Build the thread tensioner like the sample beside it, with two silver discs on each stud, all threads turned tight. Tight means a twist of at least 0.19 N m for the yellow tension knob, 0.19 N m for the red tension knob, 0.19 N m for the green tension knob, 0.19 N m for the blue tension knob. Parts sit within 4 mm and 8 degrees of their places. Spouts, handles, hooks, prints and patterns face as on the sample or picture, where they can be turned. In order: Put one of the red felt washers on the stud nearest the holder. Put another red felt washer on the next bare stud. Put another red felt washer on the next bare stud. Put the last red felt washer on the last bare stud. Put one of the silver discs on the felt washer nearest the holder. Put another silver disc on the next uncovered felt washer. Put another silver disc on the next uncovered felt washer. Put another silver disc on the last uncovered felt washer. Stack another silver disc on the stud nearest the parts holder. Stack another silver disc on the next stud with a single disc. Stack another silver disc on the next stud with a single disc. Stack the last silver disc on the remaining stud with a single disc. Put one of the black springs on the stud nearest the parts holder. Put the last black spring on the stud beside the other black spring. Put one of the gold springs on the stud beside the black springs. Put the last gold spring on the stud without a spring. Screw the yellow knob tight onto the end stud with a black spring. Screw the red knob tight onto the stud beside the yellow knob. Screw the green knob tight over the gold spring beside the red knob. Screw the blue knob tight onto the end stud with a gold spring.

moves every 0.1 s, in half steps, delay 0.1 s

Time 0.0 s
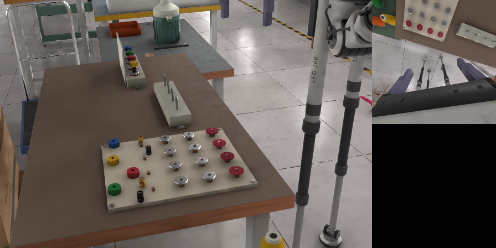C527 R530560486500600499431501572110e602533442

hold
B501502496
B503506486
B506511471
B509516457
B512520445
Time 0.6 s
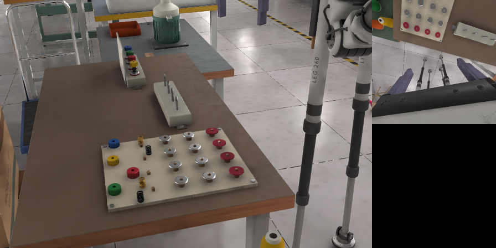C527 R527560490500600499435500576110e598533442

B514524436
B516526430
B516527427
B516527428
B515526432
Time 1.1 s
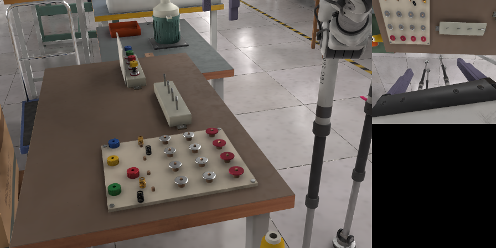C527 R516560506499600499456501590110e574533442

B514523439
B512519448
B509515460
B505510473
hold
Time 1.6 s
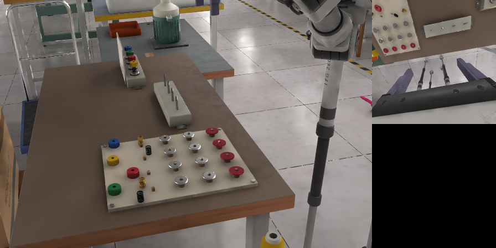C527 R509560520499600499474501596110e553533447

hold
hold
hold
hold
hold
R501510494500500500460
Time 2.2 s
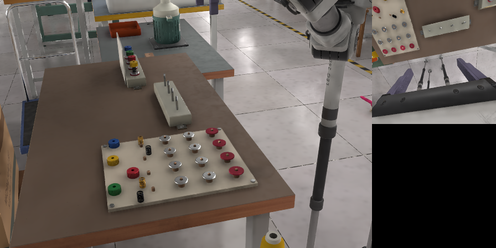C527 R510560521499600499475501597110e551533448

R500520488500500500460
R499536478500500500460
R500548470
R500564460500502500460
R502576453500502500461
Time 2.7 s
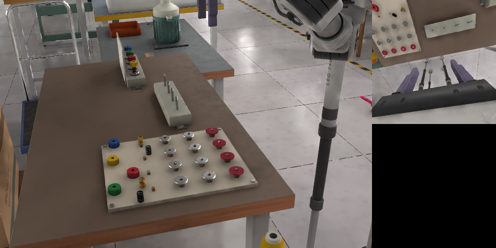C527 R510568516499600499475501597073e553538444

R501586447e532558457
R500590445e543552460
R502590443e560532465
R502592443500502500500e560532469
R502592441e552546470
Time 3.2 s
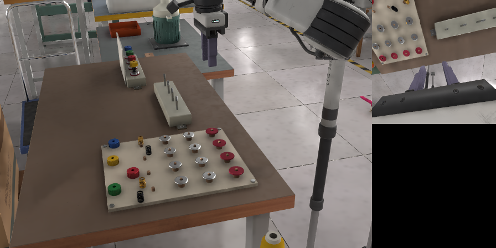C527 R510592502499600499476501597041e563552433

R500592443
R499586448
R502578455
R502566467
R501556478500502500500
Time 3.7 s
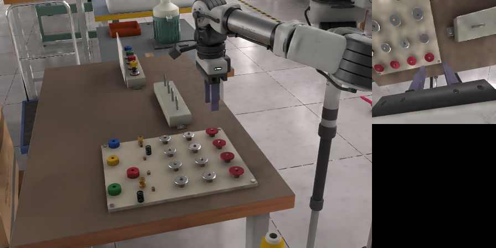C527 R510614488500600500477500597041e575565427

R500542488
R499528496
R500516500
R500510500
hold
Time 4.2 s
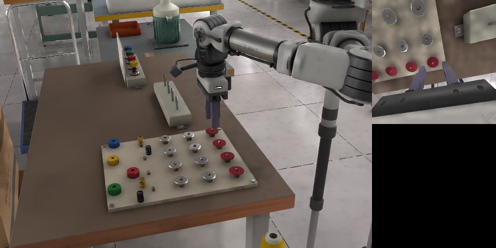C527 R511623486500600500478500597041e577571426

hold
hold
R498510498
R497522496
R497524496
R500520498
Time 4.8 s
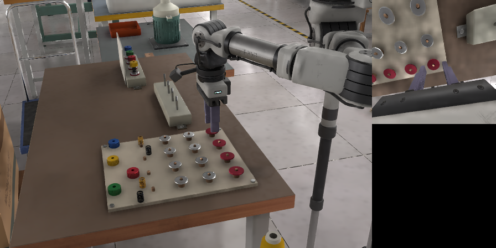C527 R510626485500600499477500597041e577573425

R500514500
R500510500
hold
R500502500
hold
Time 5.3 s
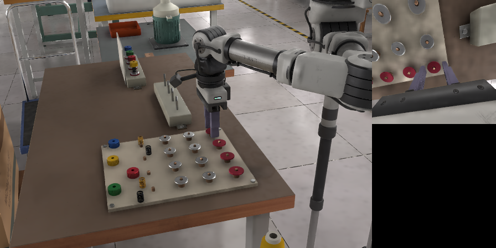C527 R510629485500600499477500597041e577574425

hold
hold
R500500500498500500488
hold
R500500500500500500500
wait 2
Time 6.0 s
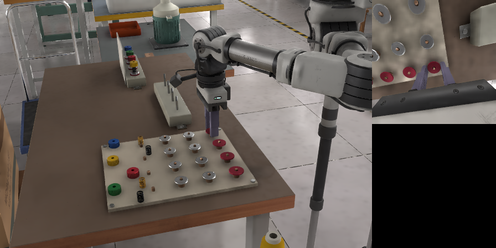C527 R510629485500600499477501597029e577574425

hold
R500496500
R500490500
R500480500
R500470500
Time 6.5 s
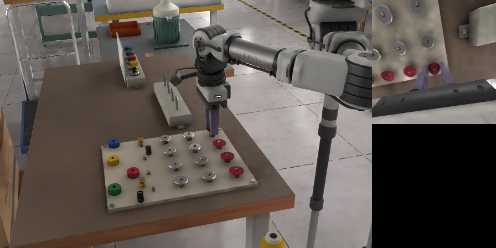C527 R510628485500600499477501597029e577574425

R498456502
R497440505
R485438520
R466446545
R449464566
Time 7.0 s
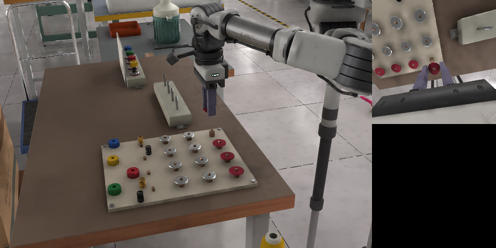C527 R508614488499600499477501597029e575567427

R442482575
R444494575
R447498570500500500500
R452502563
R461504552
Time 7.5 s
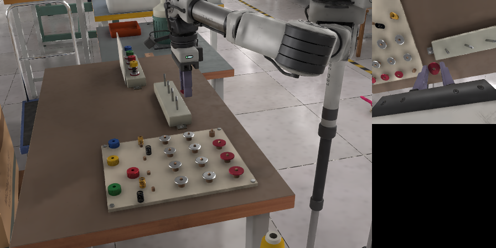C527 R493610507500600499477501597029e551561436

R473508536
R483512523
R490512512
R497510505
R500506502
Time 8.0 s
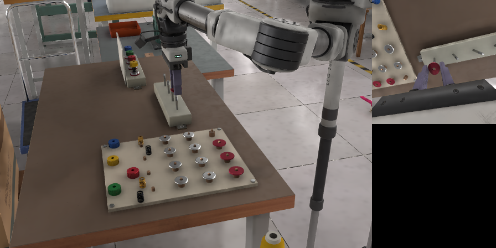C527 R487613514500600499477501597029e540561442

hold
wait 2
R498502500
R498506500
R498510500
R500512500
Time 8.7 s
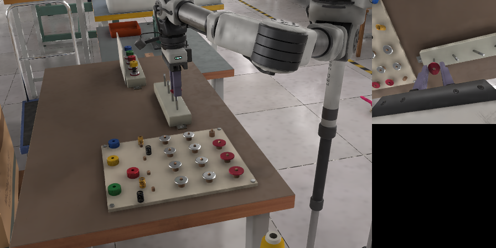C527 R487614514500600499477501597029e540561442

R500512500
R500510500
R500510500
R500510500
R500512500
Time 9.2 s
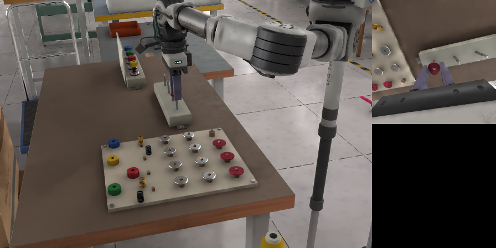C527 R487617514499600499477501597029e540563442

R500512500
R500510500
R500510500
R500510500
R500510500
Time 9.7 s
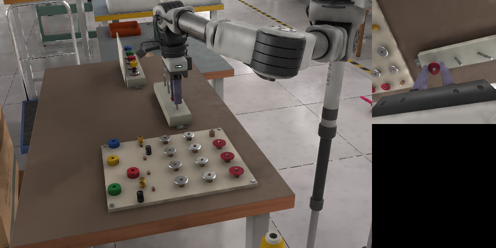C527 R487620514499600499477501597029e540564442

R500510500
R500512500
R500512500
R500510500
R502510500
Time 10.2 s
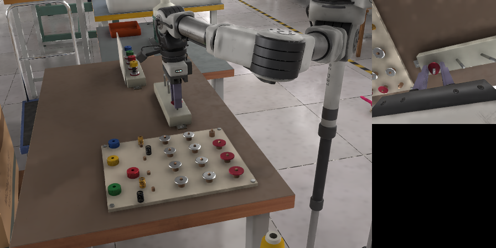C527 R487623514500600499477501597029e539565441

R502510500
R500512500
R500512500
R500510500
R500510500
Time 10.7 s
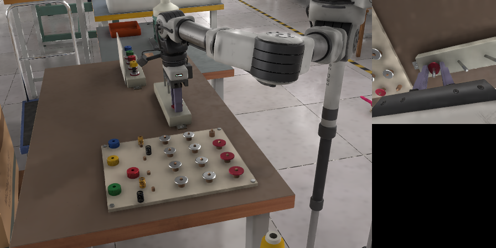C527 R487626514500600499477501597029e539567441

R500500500
hold
hold
hold
hold
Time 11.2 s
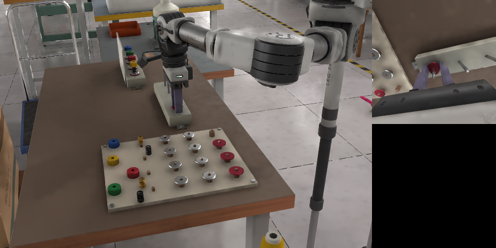C527 R487626514500600499477501597029e539567441

hold
R500500500500500500510
hold
hold
hold
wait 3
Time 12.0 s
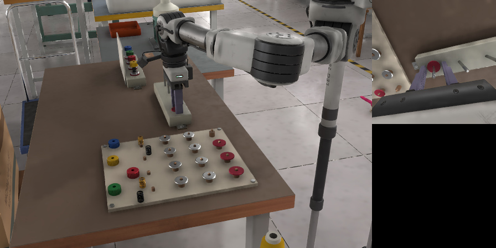C527 R487626514499600499477501597039e539567441

hold
R498490500
R498476500
R500458500
R503446495
R513440478
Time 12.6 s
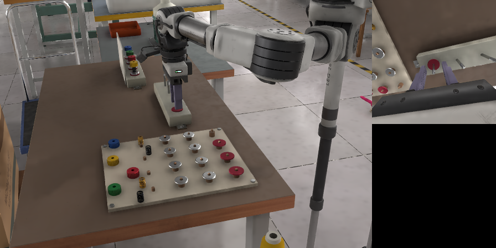C527 R487621514499600499477501597039e540565441

R524446456
R539468432
R549492416
R554506408
R553508406
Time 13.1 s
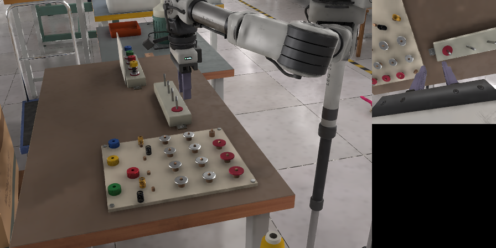C527 R495611501499600499477501597039e554561434

R553506406
R554508408
R551514416
R542522425
R529538449
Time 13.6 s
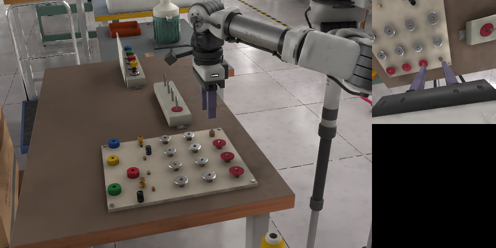C527 R509613477500600499477501597039e582568425

R516552473
R505552491
R500542498
R500532500
R500524500
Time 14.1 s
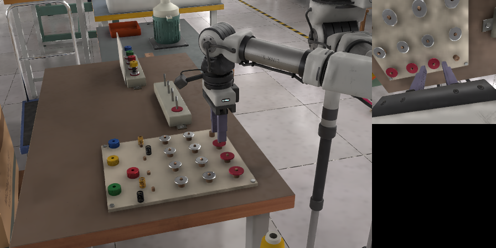C527 R514625470500600499477501597039e590575424

R500516500
R500510500
R500506500
hold
hold
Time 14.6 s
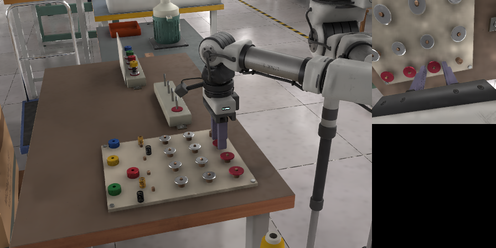C527 R514629470500600499477501597039e591577424

hold
R500500500500500500490
hold
hold
hold
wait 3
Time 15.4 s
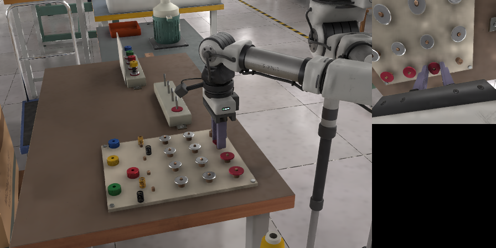C527 R514629470500600499477501597029e591577424

hold
R500496500
R500490500
R500478500
R500466500
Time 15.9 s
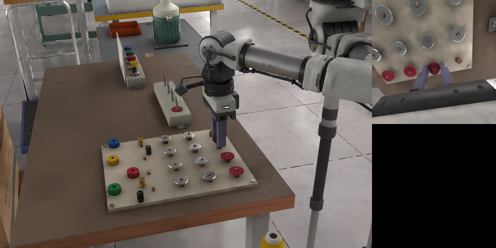C527 R514628470500600499477501597029e591577424

R499450504
R495434509
R484436531
R468452563
R458472589
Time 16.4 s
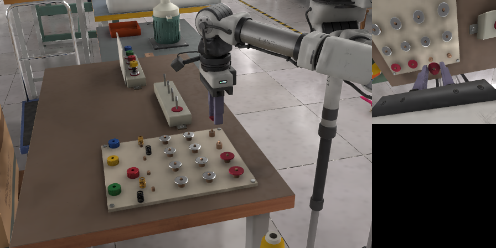C527 R511613474500600499477501597029e587569425

R451488598
R451496600
R452498602
R452498602
R449498600
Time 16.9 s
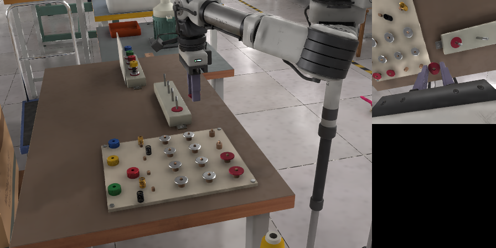C527 R498610500500600499477501597029e559562432

R453498595
R456498589
R462502576
R468504563
R478508547
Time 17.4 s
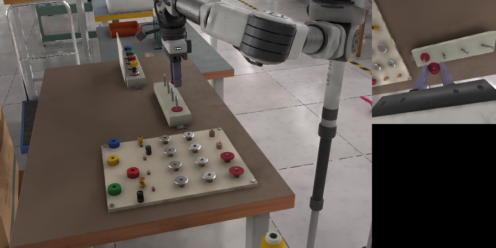C527 R487610523500600499477501597029e535558446

R486512530
R492514515
R497512505
hold
R500502500
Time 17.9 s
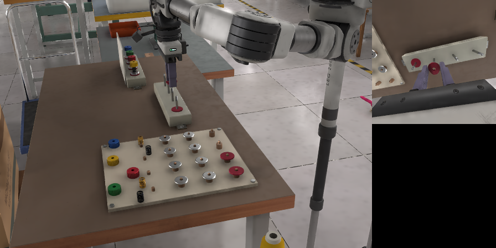C527 R484613529499600499477501597029e529559452

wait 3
R500502500
R500506500
R500510500
R500512500
R500512500
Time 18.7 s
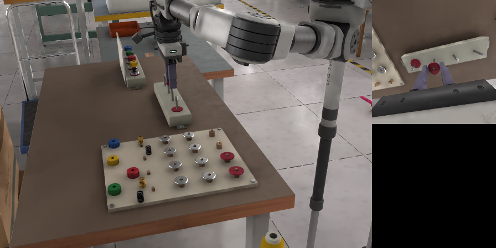C527 R484614529499600499477501597029e529560452

R500510500
R500510500
R500512500
R500512500
R500510500
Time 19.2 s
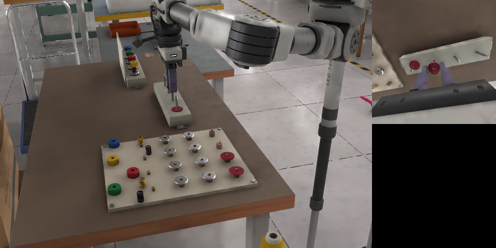C527 R484617529499600499477501597029e529561451

R500510500
R500510500
R500510500
R500512500
R500512500
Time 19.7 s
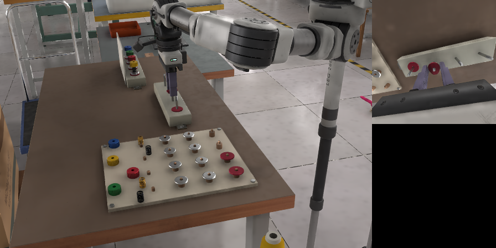C527 R484620529499600499477501597029e528562451

R500510502
R500510502
R502512500
R500512500
R500510500
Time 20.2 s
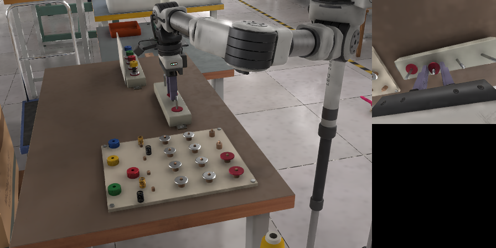C527 R484623529499600499478501597029e528564451

R500510500
R500512500
R500510500
R500504500
hold
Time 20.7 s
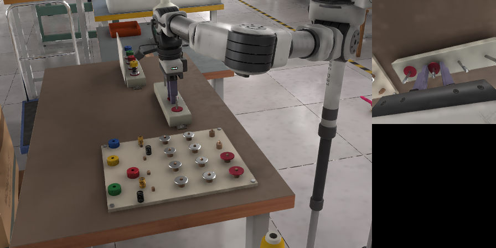C527 R484626529499600499477501597029e528565451

hold
R500500500500500500510
hold
hold
hold
hold
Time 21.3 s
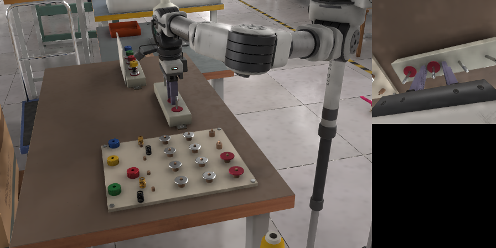C527 R484626529499600499477501597039e528565451

hold
R500490500
R500476500
R500460500
R501448496
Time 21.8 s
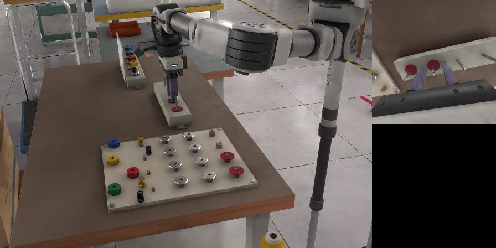C527 R484623529499600499477501597039e528564451

R509440479
R518444457
R529466433
R536490414
R539502406
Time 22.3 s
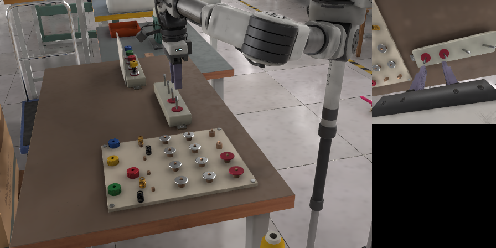C527 R488611519499600499477501597039e536558446

R541504405
R541504405
R541504405
R541504405
R541504405
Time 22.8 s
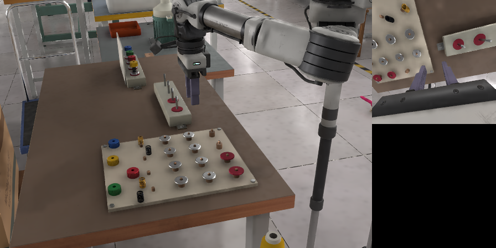C527 R500612494499600499477500597039e560563431

R541504405
R541504405
R541504405500500500500
R541504405e594516493
R538512414
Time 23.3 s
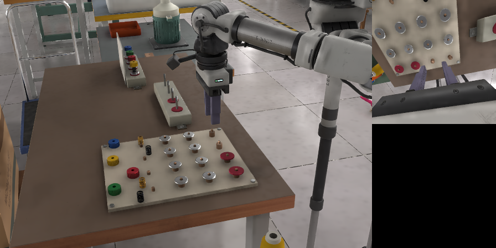C527 R511613468500600500478500597039e586569425

R532522425
R521540451
R511552474
R503550492
R500540498
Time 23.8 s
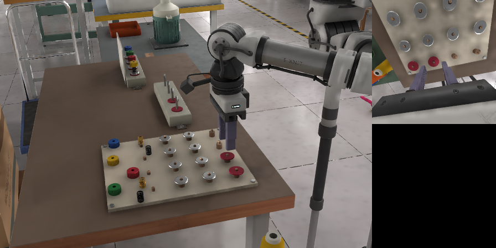C527 R517622454500600499478500597039e601575425

R500532500
R500524500
R500516500
R500510502
hold
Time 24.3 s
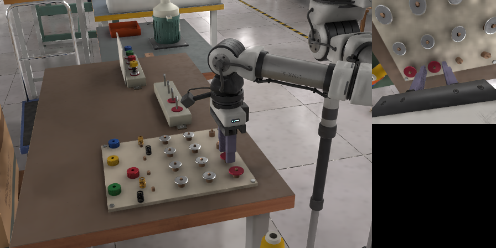C527 R517629454500600499477501597039e602579425

hold
hold
R500500500500500500490
hold
hold
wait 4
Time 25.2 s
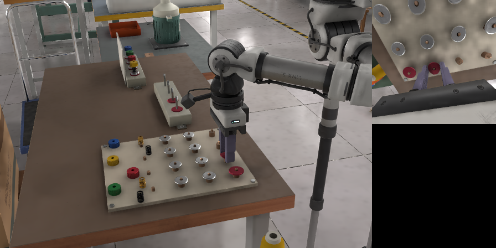C527 R517629454500600499477501597029e602579425

hold
R500496500
R500490500
R500480500
R500468500
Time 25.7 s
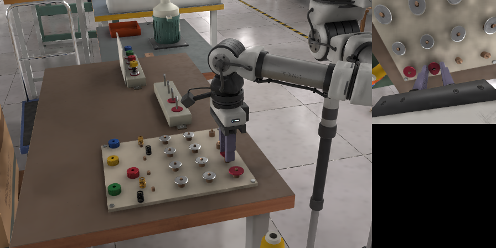C527 R517628454500600499477501597029e602579425

R498452502
R497436506
R488436528
R476450560
R466470586
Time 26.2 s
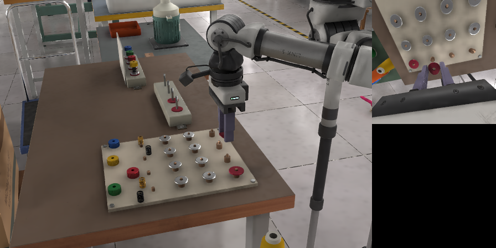C527 R516615457500600499477501597029e599572425

R461486594
R461496598
R462500600
R460500601
R459498599
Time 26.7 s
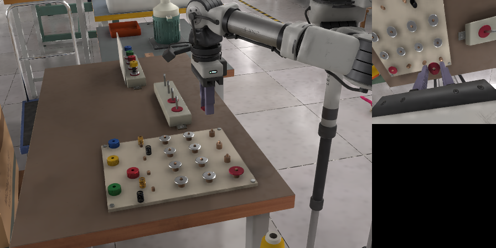C527 R506611481500600499477501597029e576565427

R459498599
R461498598
R461500598
R459498599500500500500
R459498599
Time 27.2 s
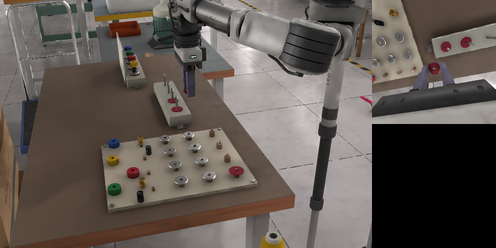C527 R495610508500600499477501597029e550559437

R460498601
R461498596
R466500588
R470502575
R474506562
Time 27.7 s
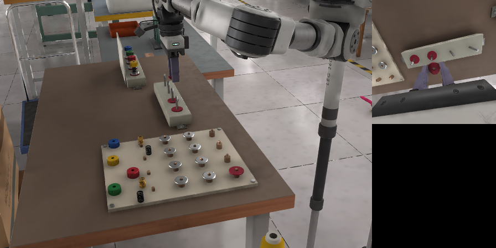C527 R485610533500600499477501597029e527556454

R480510545
R488512528
R494512515
R497510506
hold
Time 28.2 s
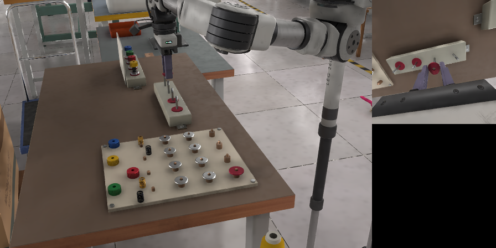C527 R480612544499600499477501597029e520557463

R500502500
hold
hold
R502504500
R502508500
R500510500
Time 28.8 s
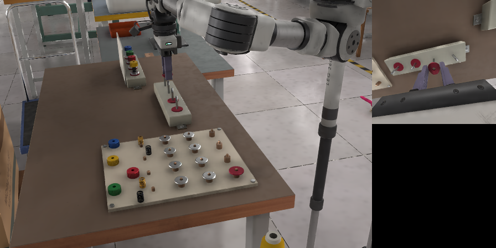C527 R480613544499600499477501597029e519557463

R500510500
R500510500
R500510498
R500512500
R500512500
